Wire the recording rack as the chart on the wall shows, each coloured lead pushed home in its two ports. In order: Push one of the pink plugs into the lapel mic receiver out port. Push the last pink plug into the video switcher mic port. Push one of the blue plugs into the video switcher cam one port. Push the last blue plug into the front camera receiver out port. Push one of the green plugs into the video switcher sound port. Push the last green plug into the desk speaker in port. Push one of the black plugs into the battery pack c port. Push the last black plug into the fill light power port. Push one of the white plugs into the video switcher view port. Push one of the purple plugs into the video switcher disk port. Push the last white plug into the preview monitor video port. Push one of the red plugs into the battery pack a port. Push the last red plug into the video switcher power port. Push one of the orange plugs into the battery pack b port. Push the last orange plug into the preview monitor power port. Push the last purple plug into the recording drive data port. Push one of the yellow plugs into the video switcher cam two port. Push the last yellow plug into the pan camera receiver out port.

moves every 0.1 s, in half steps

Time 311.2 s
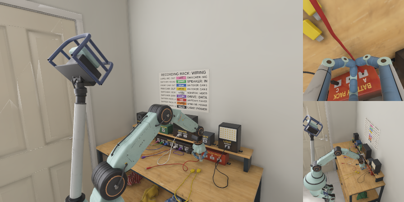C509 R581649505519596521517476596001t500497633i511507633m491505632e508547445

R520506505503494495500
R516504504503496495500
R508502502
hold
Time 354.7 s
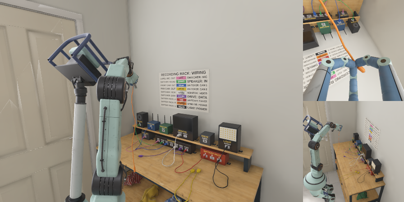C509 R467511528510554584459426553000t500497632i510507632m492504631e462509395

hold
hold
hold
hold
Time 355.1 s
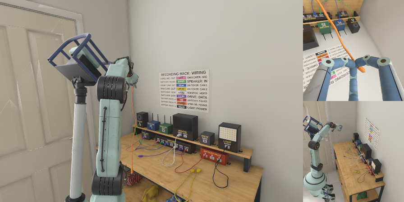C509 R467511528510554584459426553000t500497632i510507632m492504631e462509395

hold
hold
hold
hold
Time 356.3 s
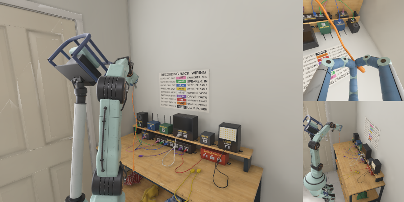C509 R467511528510554584459426553000t500497632i510507633m492504631e462509395

hold
hold
hold
hold
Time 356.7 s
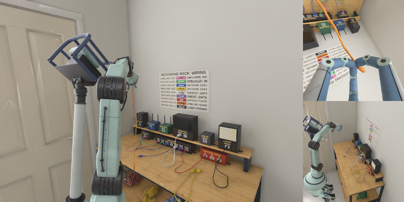C509 R467511528510554584459426553000t500497632i510507633m492504631e462509395

hold
hold
hold
hold
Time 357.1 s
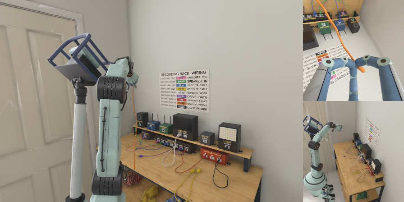C509 R467511528510554584459426553000t500497632i510507633m492504631e462509395

hold
hold
hold
hold
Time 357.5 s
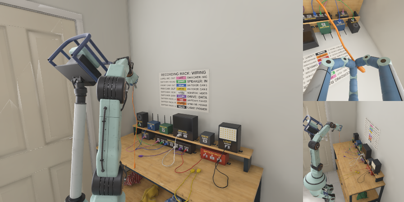C509 R467511528510554584459426553000t500497632i510507633m492504631e462509395

hold
hold
hold
hold
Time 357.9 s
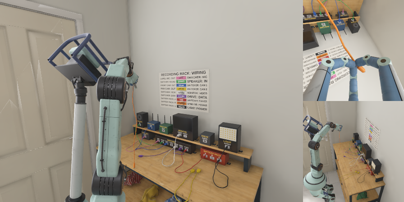C509 R467511528510554584459426553000t500497632i510507633m492504631e462509395

hold
hold
hold
hold
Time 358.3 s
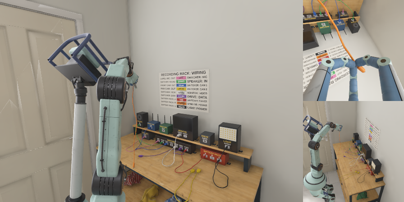C509 R467511528510554584459426553000t500497632i510507633m492504631e462509395

hold
hold
hold
hold
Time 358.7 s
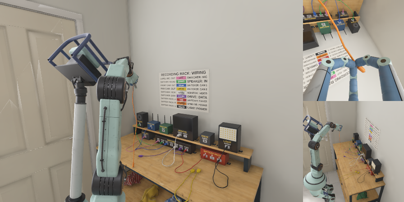C509 R467511528510554584459426553000t500497632i510507633m492504631e462509395

hold
hold
hold
hold
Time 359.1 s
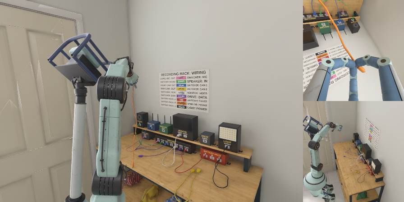C509 R467511528510554584459426553000t500497632i510507633m492504631e462509395

hold
hold
hold
hold
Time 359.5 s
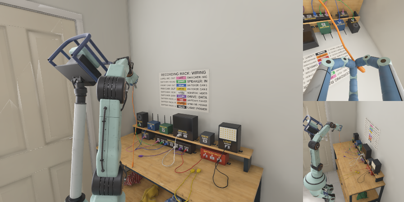C509 R467511528510554584459426553000t500497632i510507633m492504631e462509395

hold
hold
hold
hold
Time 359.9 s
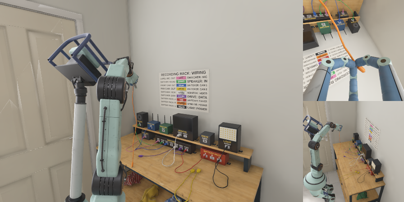C509 R467511528510554584459426553000t500497632i510507633m492504631e462509395

hold
hold
hold
hold
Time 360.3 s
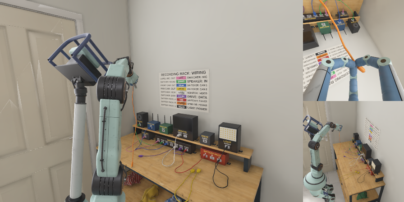C509 R467511528510554584459426553000t500497632i510507633m492504631e462509395

hold
hold
hold
hold
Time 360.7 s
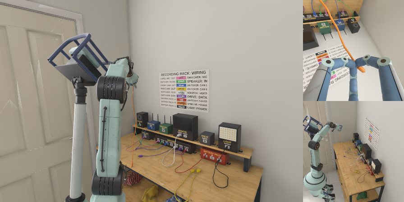C509 R467511528510554584459426553000t500497632i510507633m492504631e462509395

hold
hold
R513498505500508500500
R531498511500516500500
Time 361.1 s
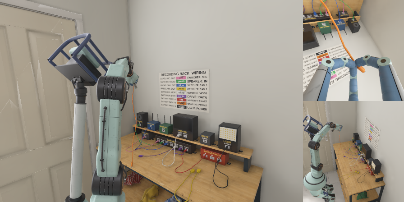C509 R468511528512554583460426554000t500497632i510507633m492504631e462509395

R546496517500522500500
R556494518499528502500
R571496520499534502500t500510493m512493491
R585498521499538502500t500511491i485490487m513493489
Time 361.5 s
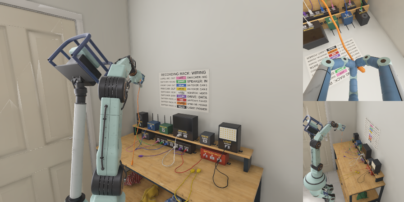C509 R481510532528555579473426561000t500497632i510507633m492504631e461510403

R592502513496534502500t500512490i483489486m515492487
R596508502494524503500t500513490i483489485
R594514489491516504500t500512490i483489486
R593522482490514506500t500510492i486491489m512493490
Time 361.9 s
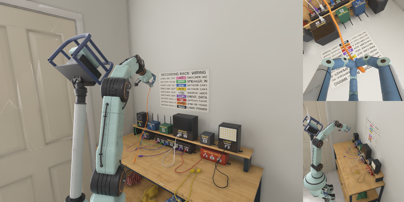C509 R502512532540560569488428569000t500497632i510507632m492504631e462511411

R584534479490514506500t500507495i490493493m509495494
R576548476490512506500t500505497i493495495m505497496
R561564473490508506500t500503498i495496497m504498498
R549576470489504507500t500504497i494495496m505498497
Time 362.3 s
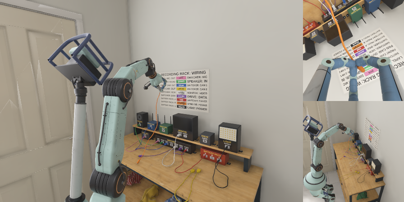C509 R519523527542567561497433575001t500496633i510507633m492504632e463511412

R538580469487504506500t500505496i493495495m505497496
R533582470486504508500t500506496i492495494m506497496
R533586470488504509500t500507495i491494493m507496495
R535584471488504509500
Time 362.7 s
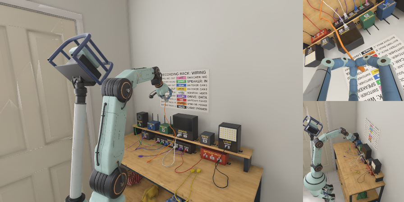C509 R527542520539575554503440580001t500496633i511507633m492504632e463511411

R536584470488504509500
R536584470486504508500t500504497i494496496m504498497
R535586471486504508500
R534584473488504509500
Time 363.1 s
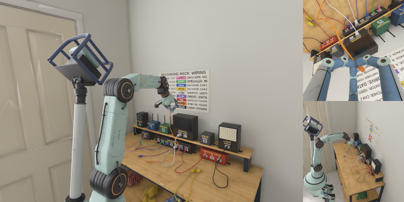C509 R535561513535582546509449585001t500496633i511507633m492504632e464511412

R536584472488504509500
R538584473489504507500t500505496i493495495m505497496
R539584476489504507500t500506496i492495495m506497496
R541584477488504509500i491494494m507496496
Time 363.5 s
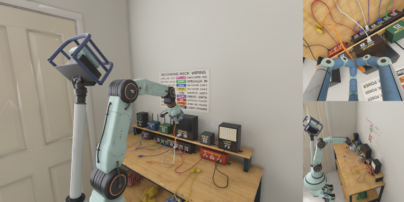C509 R543579507531587538514457589001t500496633i511507633m492504632e469513417

R541586477488504509500t500507495i491494493m508496495
R541584477491506508500i490493493m508496494
R541582477491506508500t500506495i492494494m506497495
R541580480489504507500t500504497i494496496m504498497
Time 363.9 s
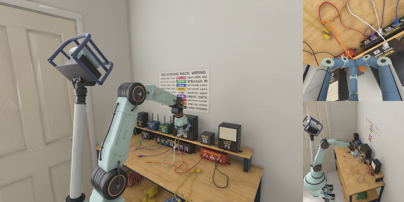C509 R552599502525592530521465591001t500496633i510507633m492504632e477517424

R546582480492504507500
R550582480494504506500
R554578482495504504500t500505496i493495495m505497496
R556576483496502502500t500506496i492495494m506497496
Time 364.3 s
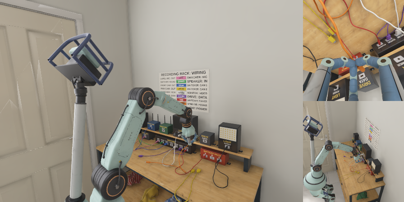C509 R563616498521595524525471592001t500496633i511507633m492504632e488524431

R556578483496502502500i491494494
R556576486496502502500t500507495i491494493m507496495
R557576489496502502500i490493493m508496494
R559576494498502503500t500508494i489493492m509495493
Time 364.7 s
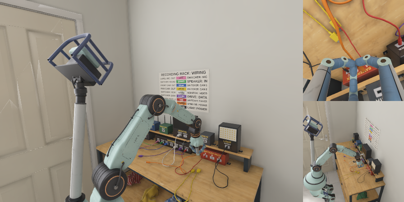C509 R575634494519596521527475593001t500496633i510507633m492504632e500534436

R559566501499502502500
R558558508i489492491m510495493
R549546512t500506495i491494493m507496495
R537534512t500504497i494496496m504498497
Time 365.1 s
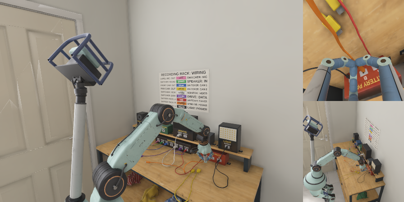C509 R587647496517596520528476593001t500497633i510507633m492504632e511547441

R520518509
hold
Rm505497497
Rt500505496i492495495m506497496
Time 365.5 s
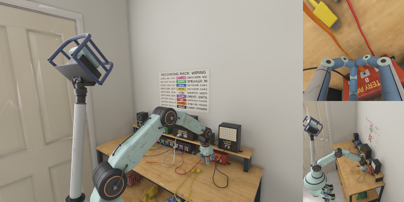C509 R590649497518596520528476593001t500496633i511507633m492505632e513550442

R502500501t500506496i492494494
R511502504t500506495i491494493m507496495
R518504508501502498500t500507495i490494493m508496495
R518506508i490493492m509495494
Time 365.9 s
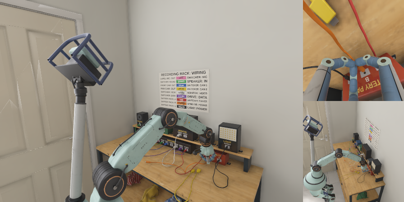C509 R592649498519596520528475593001t500496633i511507633m492505632e515552442

R515504506t500505496i492495495m506497496
R509502505t500504497i494496496m504498497
R503500502
hold
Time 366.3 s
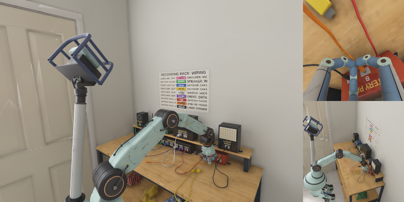C509 R594650499519596520528475593001t500496633i511507633m492505632e516554443

Ri493495495m505497496
Rt500505496m506497496
R502502501503498499500t500506496i492494494m507496496
R505504503504498498500t500507495i491494493m507496495
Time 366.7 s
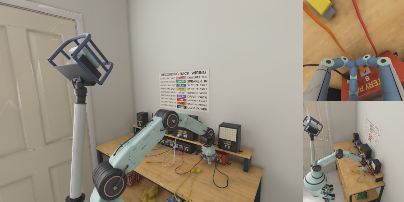C509 R594650499519596521528474593001t500496633i511507633m492505632e516554443

R507504504i490494493m508496494
R507504504t500505496i492495495m506497496
R505502503t500504497i494496496m504498497
R505500503
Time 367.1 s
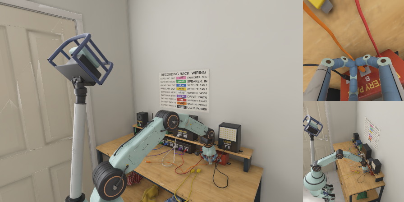C509 R596651499520596522527473592001t500496633i511507633m492504632e517555443

R504500505
R504500505501500498500t500505496i493496495m505497497
R501498505507500495500t500505497i494496496m504498498
R500496504513500489500
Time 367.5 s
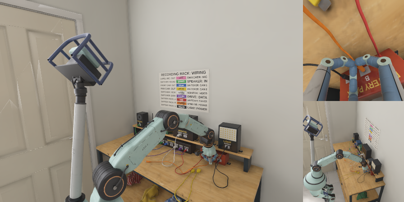C509 R596651500521595524527471592001t500495633i511506633m492504632e516555443

R502496504515500486500
R504498505515500486500t500506496i493496495m505498496
R506498506515500486500i492496495m506498496
R506498506514500487500t500507495i491496494m507497495
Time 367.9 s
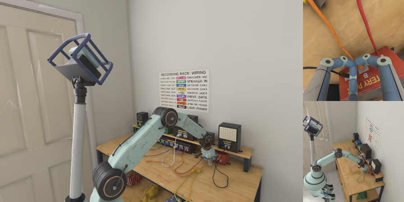C509 R596651501531589534523458588002t500495634i512505634m492504632e514550440

R507498504509502492500t500508495i490496493
Rt500508494i489495492m508497494
hold
Rt500509493i487495491m509496493
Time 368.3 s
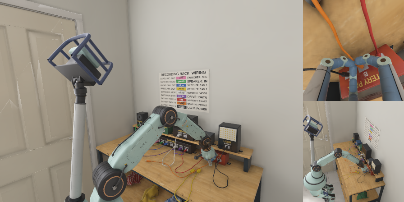C509 R597651501534586538522454586002t500495633i512505634m492504632e514549440

hold
R505496507t500510493i486494490m510495492
R507494508
R508494509t500511492i485493488m511494491
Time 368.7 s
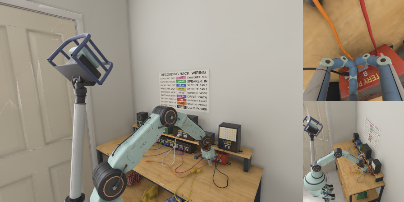C509 R597650501534586537522454586001t500495633i512505634m492503632e514549440

R511496513
R513498514t500512492i483493487m513494490
R513498514
Rt500513491i482493486m514493489
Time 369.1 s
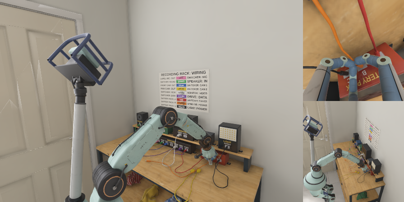C509 R598650502533587537522454586001t500495632i513504633m492503631e514550440

hold
Rt500514490i480492484m515493487
hold
Rm516492487
R506498506t500509492i484494487m511495490
R500498500t500494499i496501495m499502497
R499500497t500484501i507507499m488508501
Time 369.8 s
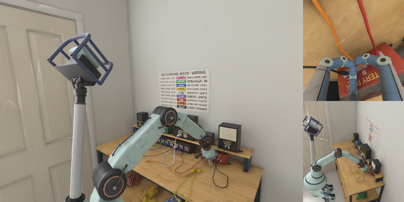C509 R598650502534586538522454586002t500494632i513504633m492503631e514549440

R498500496t500481502i510509499m486510502
R496498495t500481502i511509501
R496496495t500492500i506504501m494504501
R496492495t500498499i501501500
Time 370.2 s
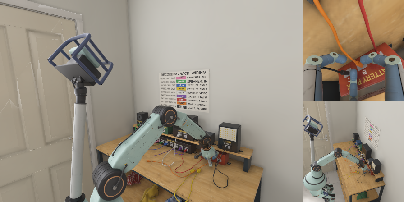C509 R597649501534586538522454586035t500473633i522513632m479512633e513548440

R494488494t500502499
R489480496i499499500
R485472498
R482464499
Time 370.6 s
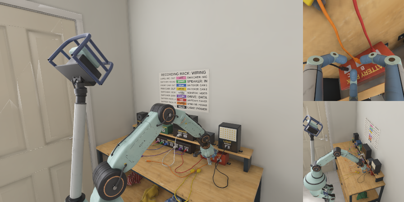C509 R595645500534586538522454586034t500475632i522512632m479513633e511544438

R480464498
R487474499
hold
hold
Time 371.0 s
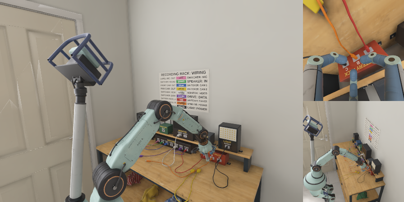C509 R592639500534586538522454586034t500475632i522512632m478513633e507540437

hold
hold
Rt500504500i496498500m504497500
hold
Rt500504500i496498500m504497500
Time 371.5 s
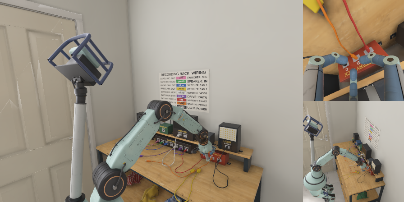C509 R592640500534586538522454586028t500478632i519511632m481511633e508540437

Rt500503500i496498500m504498500
Rt500503500i496498500m504498500
Rt500503500i496498500m504498500
Rt500504500i496497500m504498500
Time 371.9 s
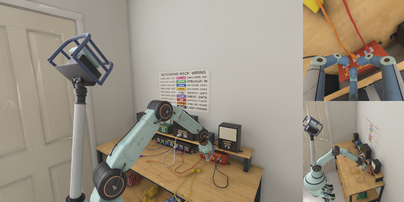C509 R592640500534586538522454586019t500482632i515509633m485508633e508540437

Rt500504500i496497500m504498500
Rt500504500i496497500m504498500
Rt500504500i496498500m504497500
Rt500504500i495498500m504497500
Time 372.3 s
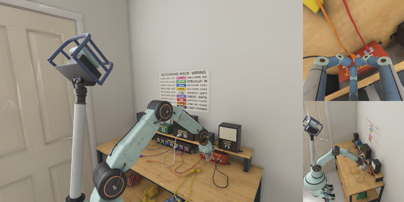C509 R592640500534586538522454586009t500487632i510506633m490506633e508540437

Rt500504500i495498500m505497500
Rt500504500i496497500m505498500
Rt500504500i496497500m504498500
Rt500505500
Rt500503500i498499499m502499499
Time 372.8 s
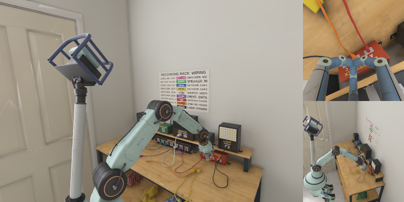C509 R592640500534586538522454586000t500492633i507503634m493503634e508540437

R498500496t500503498i495497496m506497496
R490498490i494497496
R481494477
R469492466t500503498
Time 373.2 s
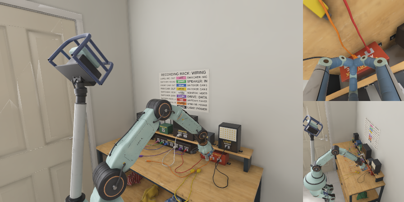C509 R590639497534586538522454586000t500492633i506503634m493503634e506538435

R456488452
R443476435
R432464425
R432454425
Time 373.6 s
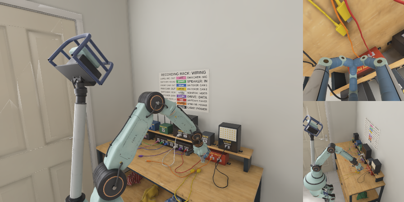C509 R578634484535586538522453586000t500492633i506503634m493503634e496527427

R442452437
R454458451
R470470464
R487486483
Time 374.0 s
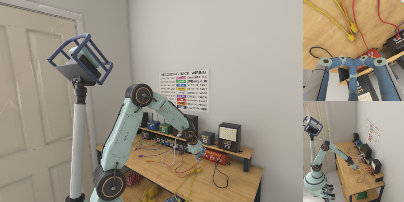C509 R567625473535586538522453586000t500492633i506503634m493503634e484518419

R498496496
hold
hold
R464502519497490501500t500502498i496498496m505498496
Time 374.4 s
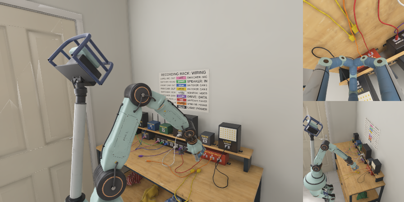C509 R567624472534586538522454586000t500492633i506503634m493503634e483518419

R428502542496476502500t500496499i502501498m498502498
R405500554493452505500t500487500i511507499m489507499
R400500558488430505500t500484501i515509499m485509499
R400500558485418505500
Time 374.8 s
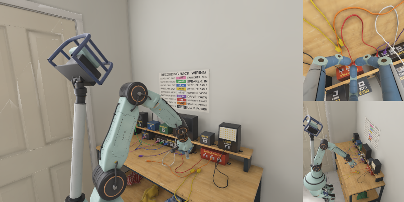C509 R548625483519589541492459591019t500481633i514508633m486508633e478516419

R406500557485416503500t500494500
R412500554486414501500t500498499m497502500
R415500553485414498500
R417502552486416497500
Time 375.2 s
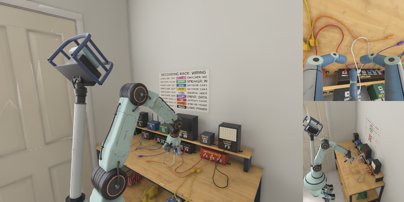C509 R527625495494594534438470572034t500475633i521512632m478512633e478518424

R415506553487416495500
R415512553489416491500
R410518553492414491500
R407530555493416489500
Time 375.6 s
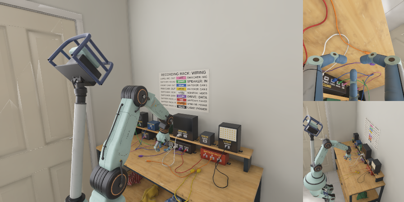C509 R508628506484597517404480522034t500475633i522513632m478512633e478521433

R404542556495420488500
R415552548497436489500
R433558538499456493500
R457556524502476497500
